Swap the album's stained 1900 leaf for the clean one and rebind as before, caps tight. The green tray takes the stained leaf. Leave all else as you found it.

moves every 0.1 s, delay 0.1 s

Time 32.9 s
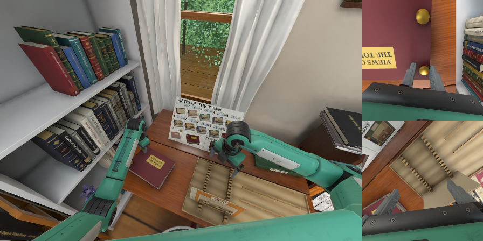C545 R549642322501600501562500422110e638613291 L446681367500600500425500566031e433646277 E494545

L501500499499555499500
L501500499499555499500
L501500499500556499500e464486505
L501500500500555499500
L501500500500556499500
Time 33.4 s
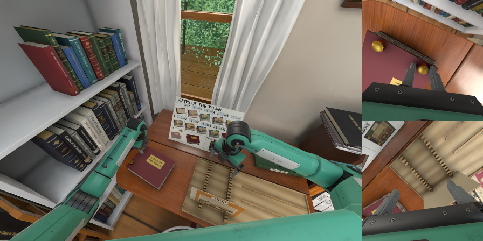C545 R549642322501600501562500422110e638613291 L446681366500600500528500596031e418641281 E494545

L501500500500556499500
L501500499500555499500
L501500499500555500500
L501500499500555500500
L501500500499556500500e475481506
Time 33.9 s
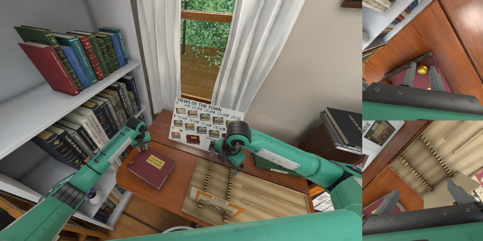C545 R549642322501600501562500422110e638613291 L446681366500600500596500527031e407633284 E494545

L501500500499556500500
L501500499500556499500
L501500499500555499500
L500500500500555500500
L501500500499555500500
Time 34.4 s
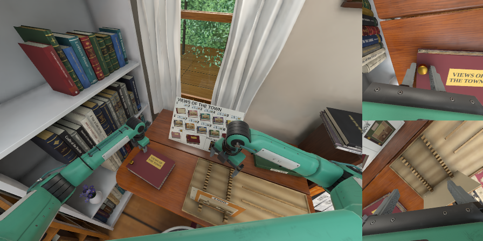C545 R549642322501600501562500422110e638612291 L446681366500600500573500431031e399625289 E494545

L501500499499555500500
L501500499500556500500
L502500499500548499469
L501500499500511500500
L501500500500469500500
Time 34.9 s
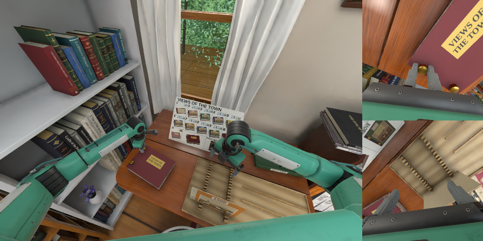C545 R549642322501600501562500422110e638612291 L446681366500600500491500400021e395618293 E494545

L501500499500448500500
L501500499500444501500e500511489
L501500499500444501500
L501501499500444501500
L502501499501445500500
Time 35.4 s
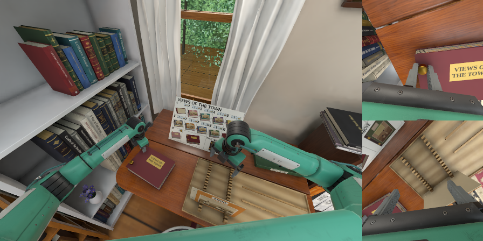C545 R549642322501600500562500422110e638612291 L446680366500600499574500433021e398623290 E494545

L502501499501445501500
L502501499500444501500
L502501499500444500500
L502501499500445500500
L502501499500445501500e508512489
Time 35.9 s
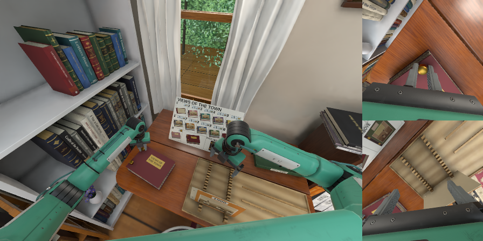C545 R549642322501600501562500422110e638612291 L446680367500600500596500529021e405632285 E494545

L502501499500445501500
L502501498500445501500
L503501498500444501500
L503501498500445501500
L503501498500445500500
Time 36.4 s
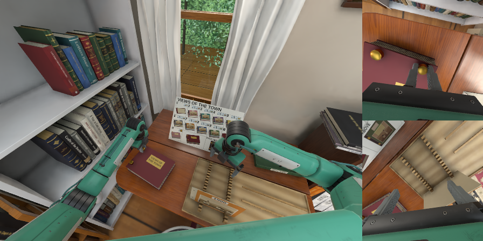C545 R549642322501600500562500422110e638612291 L446680367500600500525500597021e415639281 E494545

L503501498500445500500e518510492
L503501498500445500500
L503501498500445500500
L504501499500444500500
L504501499500448501500e521506496
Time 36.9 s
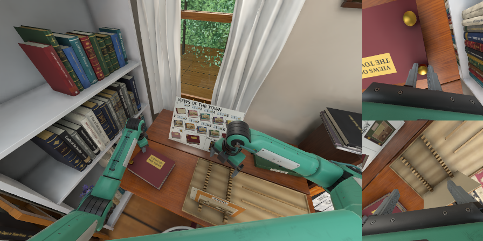C545 R549642322501600500562500422110e638612291 L445680367500600500430500572021e430645278 E494545

L504501498500468500500
L503501498500488500500
hold
hold
L501500499500500500500
hold
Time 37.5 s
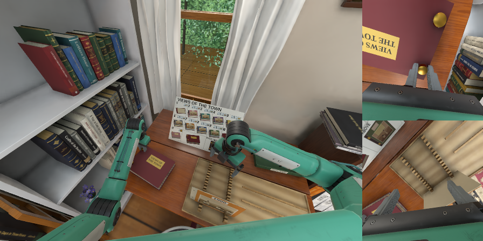C545 R549642322501600500562500422110e638612291 L445680367500600500408500539021e437647277 E494545

hold
hold
L501500499500500500500
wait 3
L501500499500505500510
L502500499500524500500
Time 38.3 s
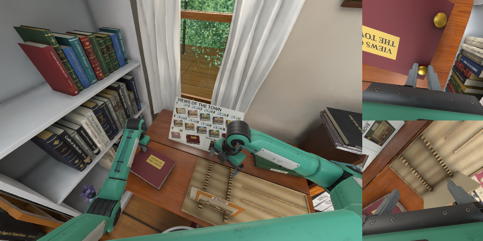C545 R549642322501600500562500422110e638613291 L445680367500600500407500538021e437647277 E494545

L503501499500544500500
L502501499500554500500e461492504
L501501499499556499500
L500501499499556499500
L501500500500555499500
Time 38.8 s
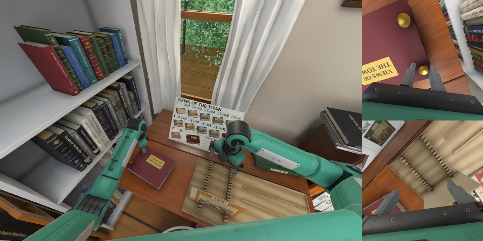C545 R549642322501600500562500422110e638612291 L446680366500600500458500591031e426644279 E494545

L501500500500555499500
L501499500500555499500e466484505
L501500499500555499500
L500500499500555500500
L501501499500555500500
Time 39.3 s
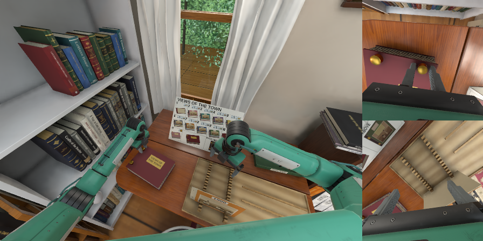C545 R549642322501600501562500422110e638613291 L446680366500600500556500583031e412637282 E494545

L501500500499556499500
L501500500499555499500
L501500499500556500500
L501500499500556500500
L501500500500555500500
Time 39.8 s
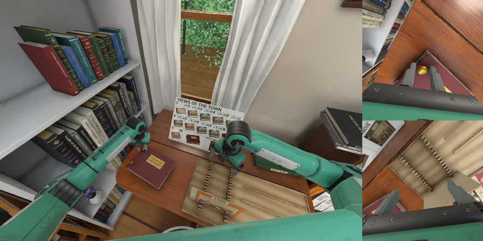C545 R549642322501600501562500422110e638612291 L446681366500600500600500506031e403630286 E494545

L501500500499555499500e479482504
L501500499499555499500
L501500499500556500500
L501500499500556500500
L501500500500555500500
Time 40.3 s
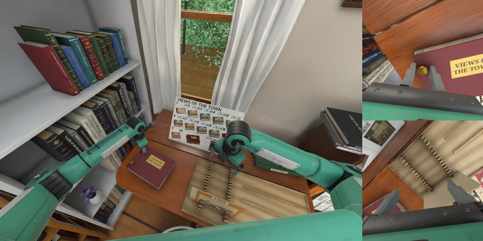C545 R549642322501600500562500422110e638612291 L446680366500600500549500413031e397621291 E494545

L501500500500548499469
L501501499500510500500
L501500499500469500500
L502500499500448500500
L502500499500444500500
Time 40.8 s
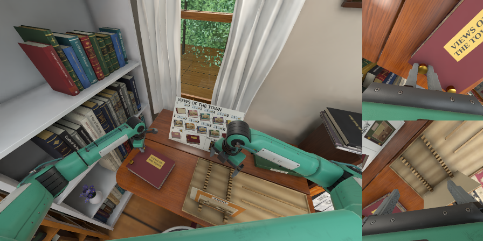C545 R549642322501600501562500422110e638612291 L446680366500600500512500401021e395619292 E494545

L502501499500445501500e501511489
L502501499500445501500
L502501499500444500500
L502501499500444500500
L502501499500445501500
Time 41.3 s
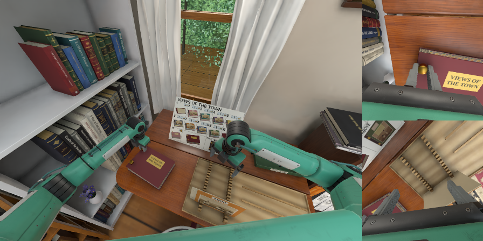C545 R549642322501600501562500422110e638612291 L446680366500600500591500459021e400626288 E494545

L502501499500444501500
L502501499500445501500
L502501499500445501500
L502501499500444501500e509513489
L502501498500445501500
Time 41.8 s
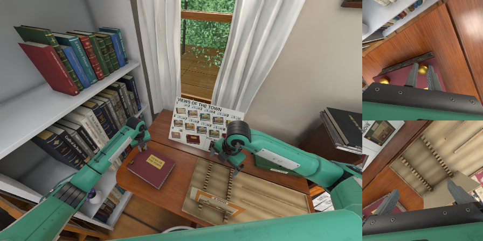C545 R549642322501600500562500422110e638612291 L446680367500600500588500548021e409634284 E494545

L502501498500445501500
L502501498500444501500
L502501498500445500500
L502501498500444500500e518511491
L502501498500445501500
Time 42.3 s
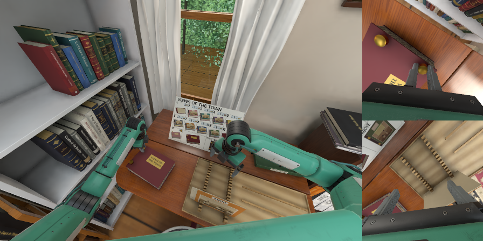C545 R549642322501600500562500422110e638612291 L446680367500600500504500600021e420642280 E494545

L502501498500445501500
L503501497500444500500
L503501497500452500510
L503501498500490500500
L501500499500531500500
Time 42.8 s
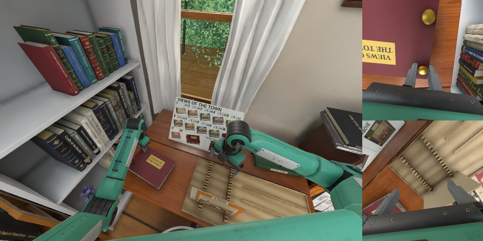C545 R549642322501600500562500422110e638612291 L446680367501600500418500557024e436647277 E494545

L499501500500552500500
L500501500500555500500
L501500500500556500500
L502499499500556499500e463487505
L501500499499555499500
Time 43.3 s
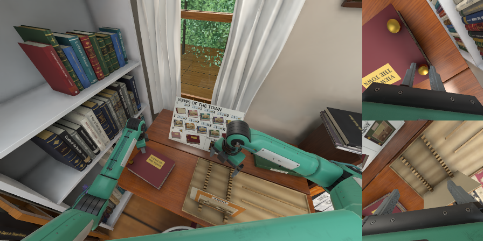C545 R549642322501600500562500422110e638612291 L446680366500600500477500597031e424643279 E494545

L500500500499556499500
L501501500500556499500
L501500499500555499500
L501500499500555500500e470483504
L501500500500556500500
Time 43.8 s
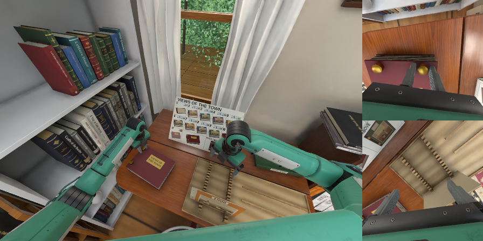C545 R549642322501600500562500422110e638612291 L446680366500600500564500577031e411637283 E494545

L501500499500555499500
L501500499499556499500
L501500500500556500500
L501500500500555500500
L501500499499555499500
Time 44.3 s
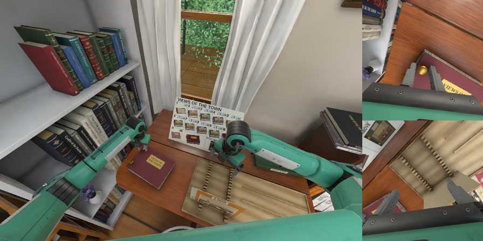C545 R549642322501600501562500422110e638612291 L446680366500600500597500475031e402628287 E494545

L501500499499556500500
L501501499500556500500
L501500500500555499500
L501499500500555499500
L501500499500551500500
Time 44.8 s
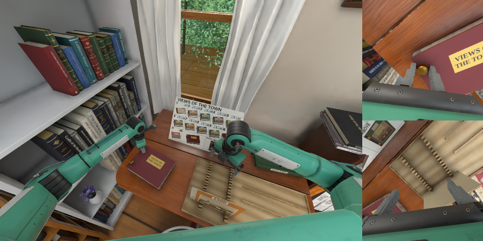C545 R549642322501600501562500422110e638612291 L446680366500600500539500408031e396621291 E494545

L501500499500533500500
L501500499500512500500
hold
hold
L501501499500478500469e494502494
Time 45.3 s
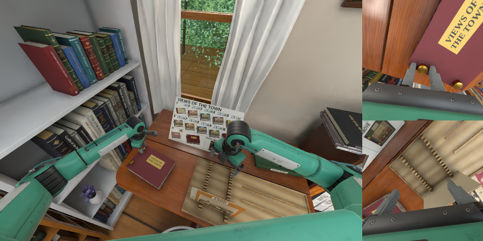C545 R549642322501600501562500422110e638612291 L446680366500600500480500402031e394617293 E494545

L502501499500456500500
L502501499500447500500
L502501499500447501500
L502501499500447501500
L502501499500446500500
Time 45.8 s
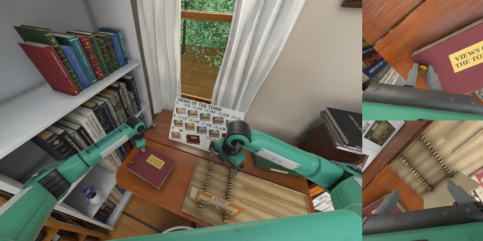C545 R549642322501600501562500422110e638612291 L446680366500600500548500412021e397622291 E494545

L502501499500447500500
L502501499500447501500
L502501500500447501500
L501501499500447501500
L502501499501446501500
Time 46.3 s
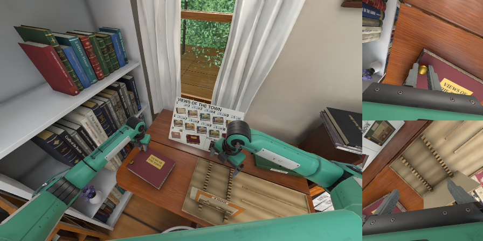C545 R549642322501600501562500422110e638612291 L446680366500600500598500482021e403629287 E494545

L502501499501451501500e505511490
L501499499500469500500
L501497500500488500500
L501496500
L502496499
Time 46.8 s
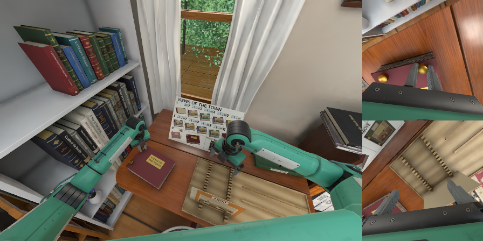C545 R549642322501600500562500422110e638612291 L446679366500600500583500556021e408634284 E494545

L501497499
L501499499
hold
hold
L505495509500508500500
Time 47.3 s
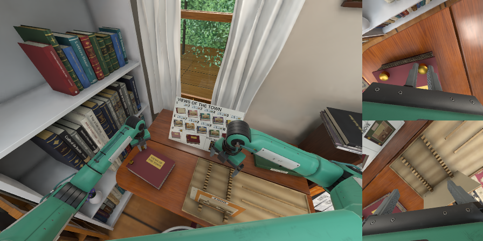C545 R549642322501600501562500422110e638612291 L446678366500600500583500556021e408634284 E494545

L509490520500516500500
L513492532500519500500
L514501538500519500500
L513513534500520500500
L509524523501520500500
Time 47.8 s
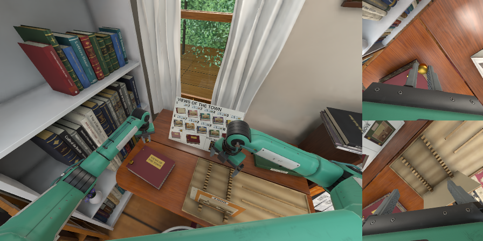C545 R549642322501600501562500422110e638612291 L451676381500600499596500529021e414627296 E494545

L505534511501519499500
L501538502501518500500
L500530499500511500500
L501518499500504500500
L502507499
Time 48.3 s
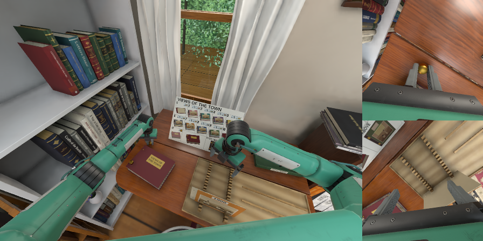C545 R549642322501600501562500422110e638612291 L452692385500600499600500502021e421625300 E494545

L501503498
hold
hold
L501502499500500500519
hold
hold
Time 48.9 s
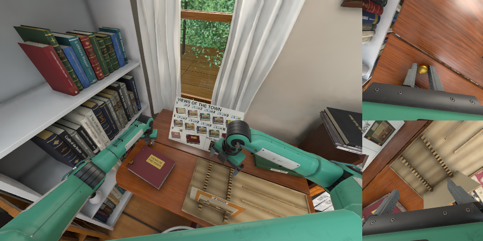C545 R549642322501600501562500422110e638612291 L452693386500600500600500501037e422626300 E494545

hold
L502490499
L501469499
L499455497500504501500
L497456492500510501500e471489497
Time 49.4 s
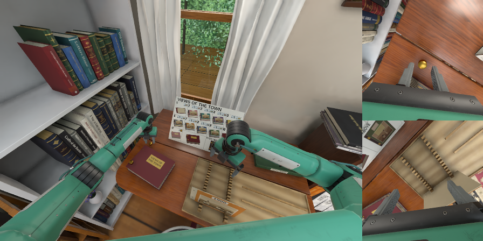C545 R549642322501600500562500422110e638612291 L452685385500600500600500501040e420625300 E494545

L494465482500515500508
L488477471499517500500
L483488461499517500514
L481494455499517500500
L480496452499517500508
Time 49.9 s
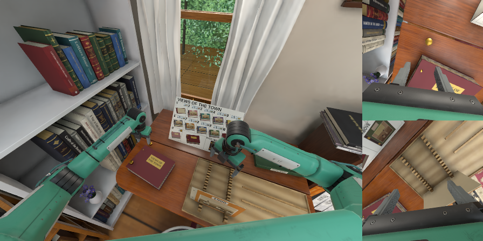C545 R549642322501600500562500422110e638612291 L446671372500600500596500473055e405624294 E494545

L480496451499517500500
L479497452499517500507
L479497451499517500500
L484497462499513500500
L494499481499507499500
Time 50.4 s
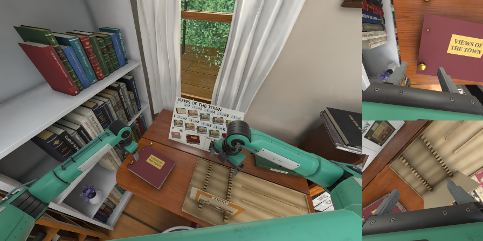C545 R550642322501600500562500422110e638612291 L435669347500600500584501445070e384624276 E494545

L500501495
L502501500500500500500
hold
hold
L501515500500503500470
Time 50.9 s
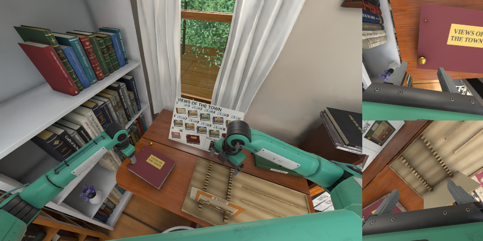C545 R550642322501600500562500422110e638612291 L434668344500600500582500442070e381623272 E494545

L501528502500506500500
L501526501499507500500
L501517500500506500500
L502513499500504500500
L501512499
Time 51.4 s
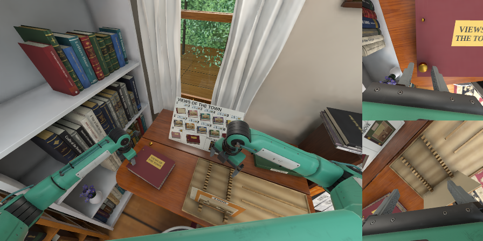C545 R550642322501600501562500422110e638612291 L434678345500600500576500435040e382625271 E494545

L501508499
hold
hold
hold
L502500499500500501460
hold
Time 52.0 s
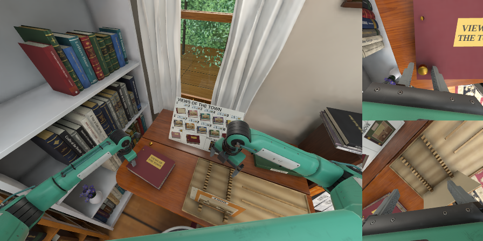C545 R550642322501600501562500422110e638612291 L434681345500600499575499434040e383626271 E494545

hold
hold
L501501500500488500500
L501501500500467500500
L501501500501452500500
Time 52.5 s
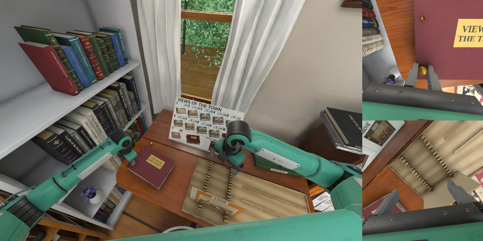C545 R550642322501600501562500422110e638612291 L434681345500600499579500439021e383626271 E494545

L501501500501447501500
L502501499500446501500e507513487
L502501499500446500500
L503501499500446500500
L503501499500446501500
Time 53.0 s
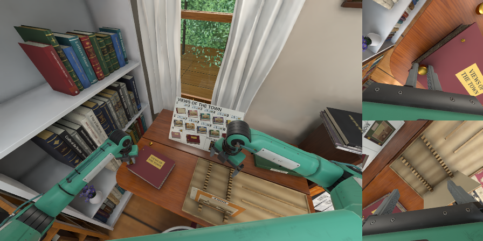C545 R550642322501600500562500422110e638612291 L434681345500600500596500528021e390634266 E494545

L503501499500447501500
L504501499500446500500
L504501499500446500500
L504501500500446500500
L504501500500447500500e523514490
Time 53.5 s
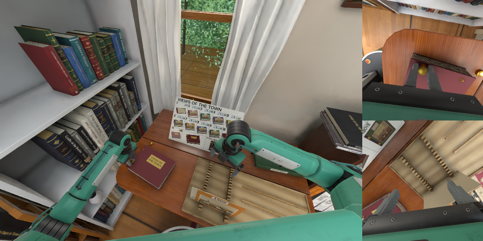C545 R550642322501600501562500422110e638612291 L433681345500600500529500596021e403644262 E494545

L504501499500447501500e524513490
L504501499500446501500e528513491
L504501500501446500500e530512492
L504501500501447500500e532510494
L504501500501447500500
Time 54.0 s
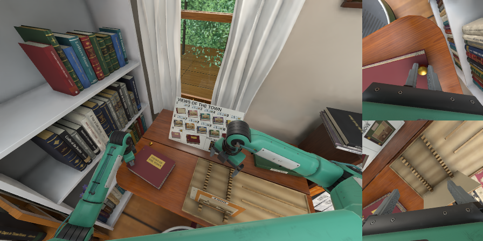C545 R550642322501600501562500422110e638612291 L433681345500600499436500577021e420652258 E494545

L504501500500470500510e524506497
L504501500500511500500e492499499
L502501500500542500500e465493500
L499500500500553500500
L500500499500554499500
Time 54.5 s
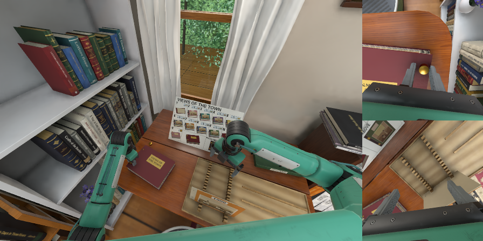C545 R549642322501600501562500422110e638613291 L434681345500600500424500565031e425653258 E494545

L501500499500554499500e456486502
L502500499500554499500
L501500500500553499500
L501500500500553499500
L501501500500554499500e462479504
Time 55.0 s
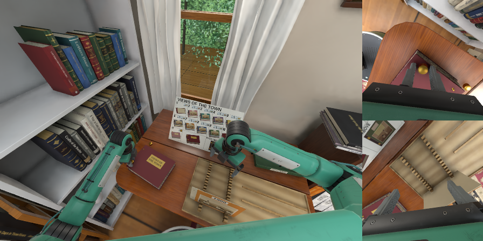C545 R549642322501600501562500422110e638612291 L434681345500600500513500599031e407646261 E494545

L501501499499553499500
L500500499499553500500
L501500499500554499500
L501500499500553499500
L501500500500553500500
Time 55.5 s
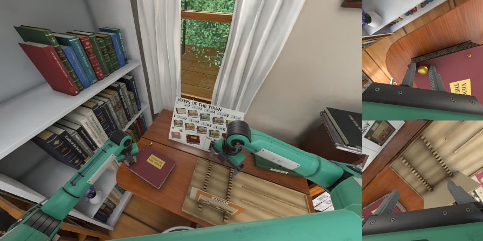C545 R549642322501600501562500422110e638612291 L434681345500600500590500543031e393637265 E494545

L501500500500554500500
L501500499499553499500
L501500499499553499500
L501500500500530500469
L502500499500488500500
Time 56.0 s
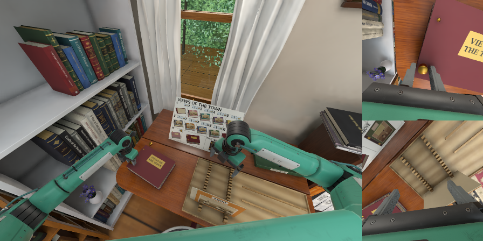C545 R550642322501600501562500422110e638612291 L434681345500600500586500449031e384628270 E494545

L503501498500458500500
L502501499500447501500
L502501499500445501500
L502501499500446500500
L502501498500446500500e510514486
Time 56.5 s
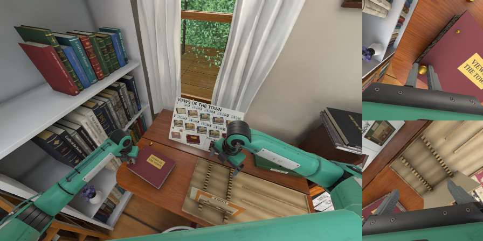C545 R550642322501600501562500422110e638612291 L434681345500600500600500508021e389633267 E494545

L502501498500445501500
L502501498500446501500
L502501498500445501500
L502501498500445500500
L502501498500446500500
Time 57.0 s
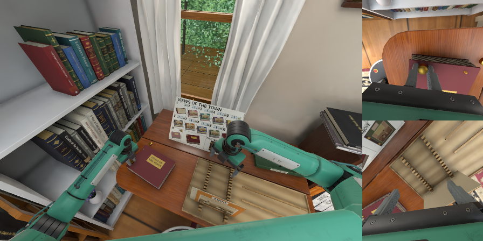C545 R550642322501600500562500422110e638612291 L434681345500600500548500588021e400643262 E494545

L503501498500445500500
L503501498500446500500e525513491
L503501498500446500500
L503501498500446501500
L503501498500446501500
